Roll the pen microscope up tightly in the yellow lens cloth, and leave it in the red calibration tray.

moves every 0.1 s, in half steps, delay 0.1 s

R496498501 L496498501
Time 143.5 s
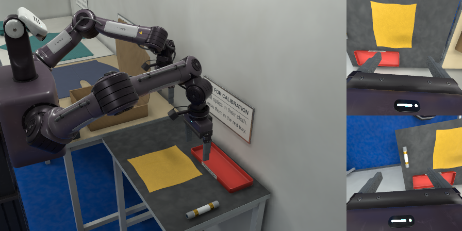C531 R518685500500600500457500590110e461606451 L490685595500600500458500591110e413608602

R496498499
R497496495500502500500
R500494487501504498500 L496500501
R500492479501506498500
R499492470503508499500e493496489
R499490462504510499500e488494484
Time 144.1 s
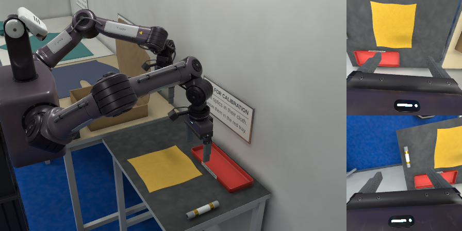C531 R519684498500600500460500592110e460606449 L490685595500600500458500591110e413608602

R499490456504510499500e488498479
R499490449504512499500e487500475
R496492444506516502500e482502469
R491494441508516502500e480504464
R488498438510516503500e476506461
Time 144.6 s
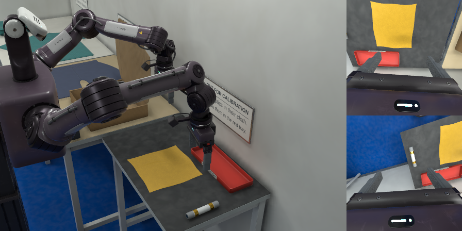C531 R519682484501600505471495596110e455606440 L490685595500600500458500591110e413608602

R483502438511518504500e474510456
R478508441513520504500e474516454
R473514444515518507500e472522454
R469522451517516507500e472528454
R466528462520516510500e474536454
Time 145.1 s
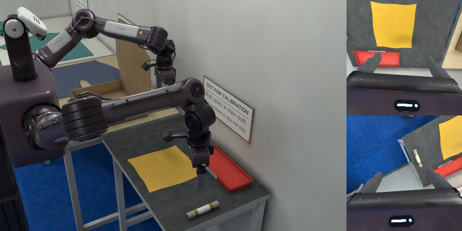C531 R515684467498598518488482598110e446610425 L490685595500600500458500591110e413608602

R462534474522514511500e478542457
R461542484522512511500e479546460
R459546496524510512500e482552463
R463548505524508512500e487556469
R467552513522506511500
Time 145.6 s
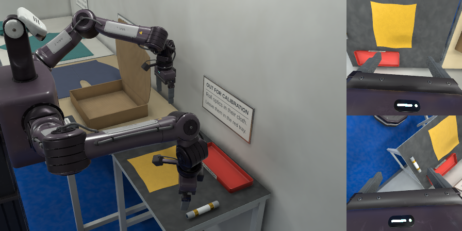C531 R505695461492592539503461592110e438623412 L490685595500600500458500591110e413608602

R469556520518504510500
R473556525514502509500e506560487
R478558531510502507500e511566491
R481558536509500505500e514568496
R482558545507496504500e522566503
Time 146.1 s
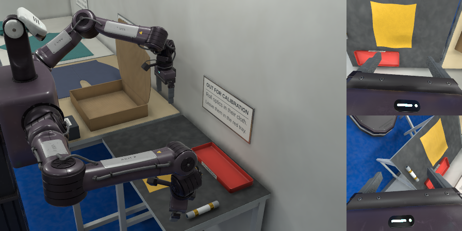C531 R499711467486583554511447584110e437639406 L490685595500600500458500591110e413608602

R484554552503492503500
R483552555501490503500
R486546559502490501500e534548519
R486540560498488499500e539534523
R485536562497484497500e546526529
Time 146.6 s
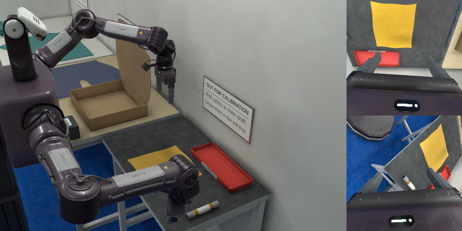C531 R495726481479580556507444582110e443654409 L490685595500600500458500591110e413608602

R486534565493480496500e547524538
R490528560491482495500e546518539
R491524550490482493500e546508539
R493520542488482490500e546500539
R498516535486482490500e542490540
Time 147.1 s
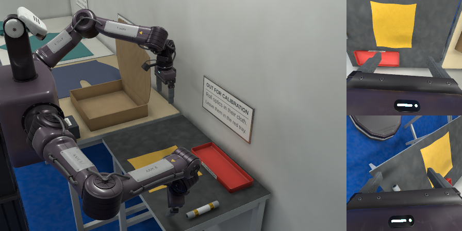C531 R493735497473584547490449586110e455658418 L490685595500600500458500591110e413608602

R502510528485482487500e540484540
R506506521485484487500e536480538
R509506513483484486500e532476539
R513504506484486485500e529474534
R516500501484488485500e523468534
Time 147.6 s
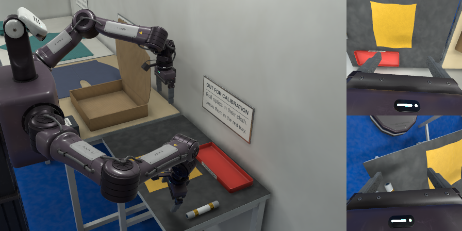C531 R495739504477593530470464589110e465654428 L490685595500600500458500591110e413608602

R518498495483488486500e523470532
R522494490483490486500e520470531
R523492488484492485500e516468530
R521490488486492485500e513470527
R519490487487494488500e510474522
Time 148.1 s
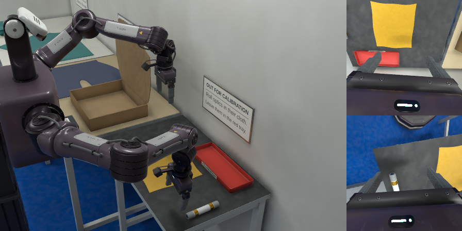C531 R501739502488598513457483589110e469645435 L490685595500600500458500591110e413608602

R519490487488496490500e509478519
R519490487490496491500e507478519
R514490488492496491500e504482514
R511490491494498494500e505486516
R506492494495498496500
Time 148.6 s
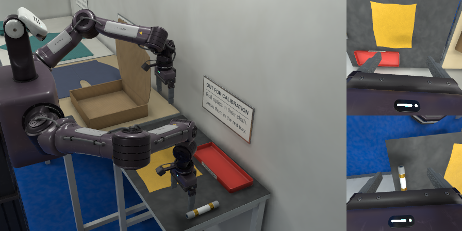C531 R507736498498600503452496588110e471638439 L490685595500600500458500591110e413608602

R503496497497498497500
hold
hold
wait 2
R496496501
R493496502
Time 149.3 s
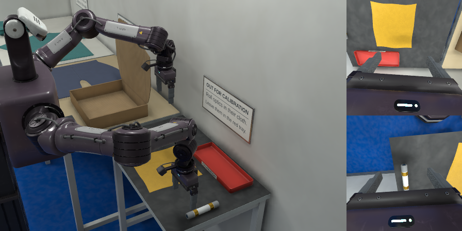C531 R508736497500600500451500587110e471637440 L490685595500600500458500591110e413608602

hold
hold
R498496499500500500460 L480512502500512500460
R498496499500500500460 L466526502500526500460
R496496501501500498460 L458532502500532500460
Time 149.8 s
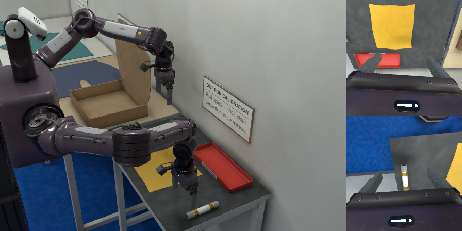C531 R508735497499600500451500587110e471637439 L487687595500600500464500593110e412608604

R495498503 L454534500500534500500
R497498501500502500460 L454534500498534499460
R498498499498502499460 L456534501498534499460
R498498499498500499473 L456534501500534500460e480500525
L454534500500534500460e481498521
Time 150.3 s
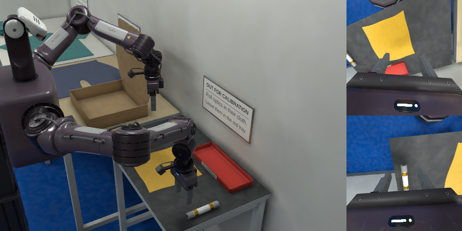C531 R507735497500600500452500588055e471637439 L476697596500600500496500600070e405608615

L454534500500534500460
L456534501500534500461
L456534501500534500500e485516527
L455536503500534500500e486522531
L455536503500534500500e487520527
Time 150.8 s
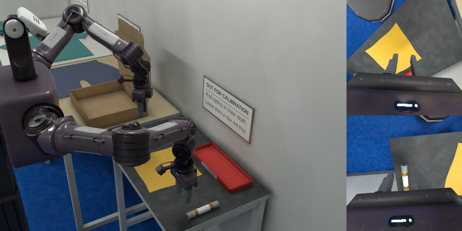C531 R508735497500600500452500587050e471637439 L464707595500600500529500596030e399609622

R497498501 L456534501500534500500
L456534501500534500500e487516521
L456534501500534500500e488526526
L456536501500534500500e488526526
L456534501500534500500e488526524
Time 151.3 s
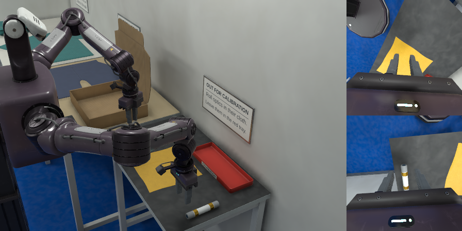C531 R508735497500600500452500587050e471637439 L452717596500600500559500581025e394614630

L456534501500534500500e488528526
L456534501500534500500e489526522
L458530500500534500500e488526519
L458526500500534500500e485530521
L456524501500528500500
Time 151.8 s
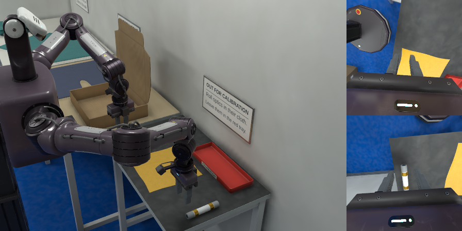C531 R508735497500600500452500587050e471637440 L441726596500600500582500557025e389621637

L453520502500520500500
L452514500e478520518
L456508501500502500500e475528521
L472504502e483520514
hold
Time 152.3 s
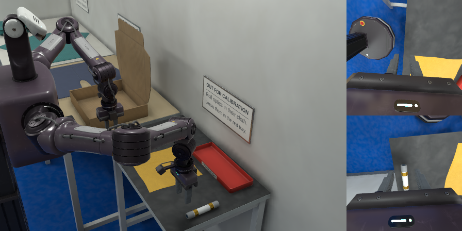C531 R507735497500600500452500587050e471637440 L429730596500600500589500546025e382627642

hold
hold
hold
hold
L496498501
hold
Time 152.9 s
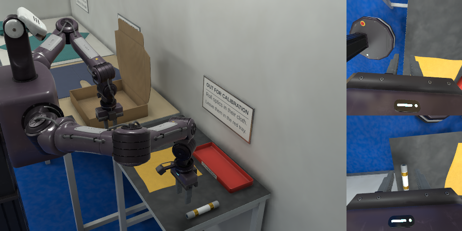C531 R508735497500600500452500587050e471637440 L429731596500600500589500546025e382628643

hold
hold
B503500500
B512500500
B523501500
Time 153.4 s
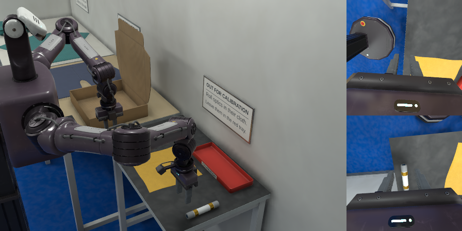C531 R508735497500600500452500587050e471637440 L429730596501600500589500546025e382628643

R505502504500500500500 B532501500
B536501500
B535501501
B527501501
B515501500
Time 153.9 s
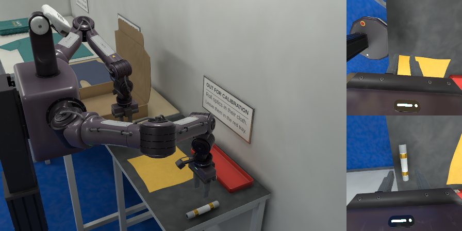C531 R525736506500600500451500587050e486637448 L446731605500600500589500546025e397628651

hold
hold
hold
hold
hold
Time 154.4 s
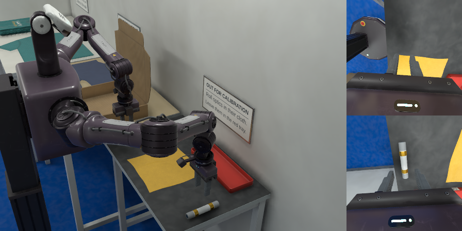C531 R525735507501600500451500587050e489637449 L446730605501600500589499546025e399628653

hold
L496498499
hold
hold
hold
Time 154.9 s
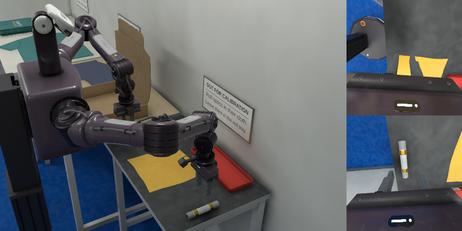C531 R526735507500600500451500587050e489637449 L447730606500600500589500546025e400628653

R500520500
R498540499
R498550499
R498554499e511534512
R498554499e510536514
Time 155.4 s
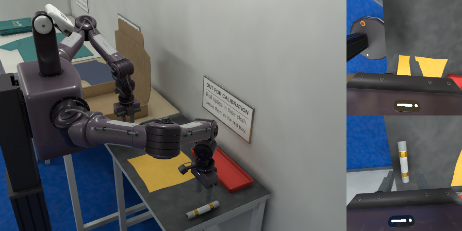C531 R526744507500600500452500587050e491640451 L447730606500600500589500546025e400628653

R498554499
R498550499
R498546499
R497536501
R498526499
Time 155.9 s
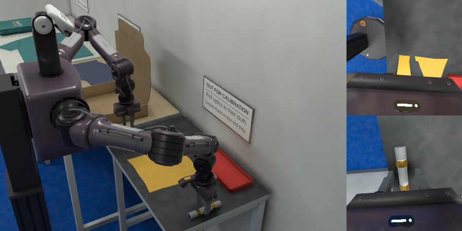C531 R526759507500600500452500587050e493648454 L447730606500600500589500546025e400628653

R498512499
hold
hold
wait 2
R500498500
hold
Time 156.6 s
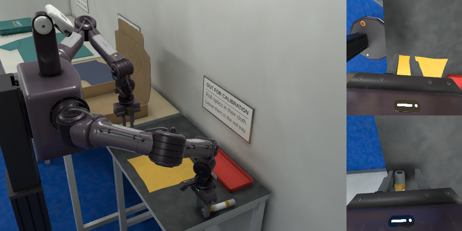C531 R526761507500600500451500587050e493650454 L447730606500600500589500546025e400628653

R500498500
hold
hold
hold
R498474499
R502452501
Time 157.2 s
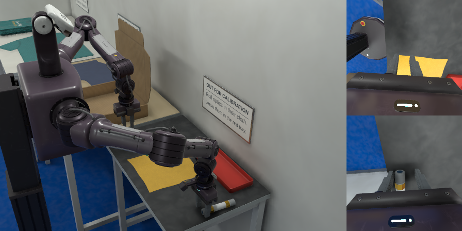C531 R527761507500600500451500587050e493650455 L447730606500600500589500546025e400628653

R524452505500504500500
R547464510500510500500e513484533
R564484518500512500500
R566506518500512500500
R541528509500508500500
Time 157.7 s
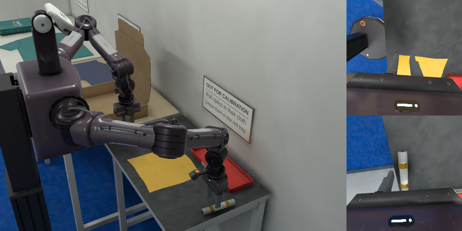C531 R538752510500600500458500591050e495646459 L447730606500600500589500546025e400628653

R516538503500504500500
R503536499
R498526499
R496514499
hold
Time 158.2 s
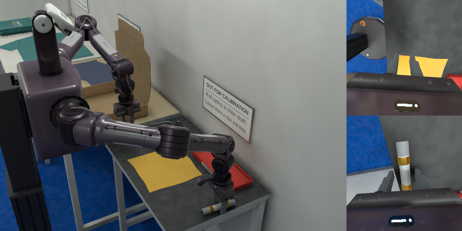C531 R543761510500600500461500592050e497652466 L447730606500600500589500546025e400628653

hold
R498498499
R498498499500500500460
R498498499500500500460
R498498499500500500460
hold
R496498499500500500461
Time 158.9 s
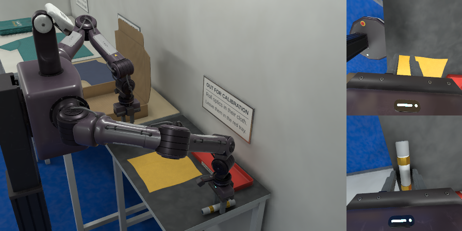C531 R543761510500600500461500592032e497652466 L447730606500600500589500546025e400628653

hold
R496494501
R489474507
R480452517
R469442526500498500500e497468495 Le503500497
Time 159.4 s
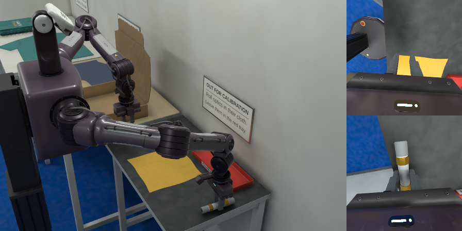C531 R541758512500600500461500592025e497651465 L447730606500600500589500546025e400628653

R460446534500494500500
R460460534500482500500
R463474532500470500500
R462486534500464500500
R460494536500464500500
